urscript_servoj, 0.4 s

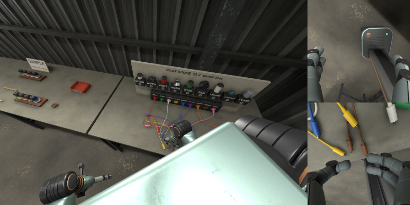R joints -33 5 127 11 -99 147, 222 -217 72, -9 12 -99, -80 -60 1, 26, tips 0 -22 130, 12 21 131, -12 21 130. L joints -33 8 139 7 -105 91, 237 254 128, -1 -2 -100, -9 -100 2, 126, tips 0 75 145, 12 -74 147, -12 -74 147. Torso joints 906. Base. Head -26 53. Camera 126 -22 798, 53 -27 -80, -44 -90 1
servoj([-0.5784, 0.0848, 2.2224, 0.1986, -1.7217, 2.5666]) # right
rq_move(202) # right
set_thumb([0.000, -0.022, 0.130]) # right
set_index([0.012, 0.021, 0.131]) # right
set_middle([-0.012, 0.021, 0.130]) # right
servoj([-0.5799, 0.1329, 2.4180, 0.1278, -1.8340, 1.5888]) # left
rq_move(0) # left
set_thumb([0.000, 0.075, 0.145]) # left
set_index([0.012, -0.074, 0.147]) # left
set_middle([-0.012, -0.074, 0.147]) # left
set_torso([0.906])
set_base([0.000, 0.000, 0.0000])
set_head([-0.4507, 0.9312])

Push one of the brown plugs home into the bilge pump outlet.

servoj([-0.5785, 0.0982, 2.2196, 0.2102, -1.7184, 2.5732]) # right
rq_move(203) # right
set_thumb([0.000, -0.023, 0.130]) # right
set_middle([-0.012, 0.022, 0.131]) # right
servoj([-0.5784, 0.1166, 2.4193, 0.1143, -1.8389, 1.5779]) # left
set_base([0.008, 0.018, 0.0409])
